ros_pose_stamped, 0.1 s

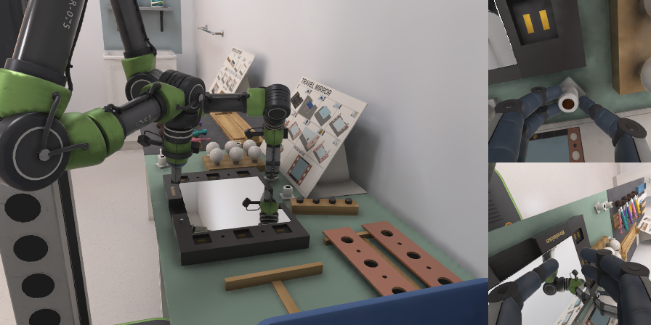R 197 3 131, 8 72 -69, 21 66 72, 27, tips 0 -23 145, 12 22 147, -12 22 146. L 493 154 33, 0 0 -100, 29 96 0, 18, tips 0 18 146, 12 -18 147, -12 -16 147. Base. Camera 92 -910 505, 26 89 -37, 96 -27 3
right_pose: {position: {x: 0.1969, y: 0.0034, z: 0.1313}, orientation: {x: -0.112, y: -0.911, z: -0.396, w: 0.006}}
right_gripper: {position: 0.0273}
right_thumb: {thumb_x: 0.0000, thumb_y: -0.0226, thumb_z: 0.1455}
right_index: {index_x: 0.0115, index_y: 0.0218, index_z: 0.1465}
right_middle: {middle_x: -0.0115, middle_y: 0.0219, middle_z: 0.1465}
left_pose: {position: {x: 0.4933, y: 0.1540, z: 0.0331}, orientation: {x: 0.145, y: 0.989, z: 0.000, w: 0.000}}
left_gripper: {position: 0.0179}
left_thumb: {thumb_x: 0.0000, thumb_y: 0.0181, thumb_z: 0.1455}
left_index: {index_x: 0.0115, index_y: -0.0177, index_z: 0.1466}
left_middle: {middle_x: -0.0115, middle_y: -0.0160, middle_z: 0.1471}
base: {forward: 0.0000, left: 0.0000, turn_left: 0.000}

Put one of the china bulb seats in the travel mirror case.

right_pose: {position: {x: 0.1969, y: 0.0034, z: 0.1314}, orientation: {x: -0.112, y: -0.912, z: -0.396, w: 0.006}}
right_thumb: {thumb_x: 0.0000, thumb_y: -0.0230, thumb_z: 0.1450}
right_index: {index_x: 0.0115, index_y: 0.0214, index_z: 0.1465}
right_middle: {middle_x: -0.0115, middle_y: 0.0217, middle_z: 0.1465}
left_pose: {position: {x: 0.4929, y: 0.1536, z: 0.0405}, orientation: {x: 0.149, y: 0.989, z: -0.002, w: 0.003}}
left_gripper: {position: 0.0017}
left_thumb: {thumb_x: 0.0000, thumb_y: 0.0021, thumb_z: 0.1395}
left_index: {index_x: 0.0115, index_y: -0.0067, index_z: 0.1426}
left_middle: {middle_x: -0.0115, middle_y: -0.0030, middle_z: 0.1421}
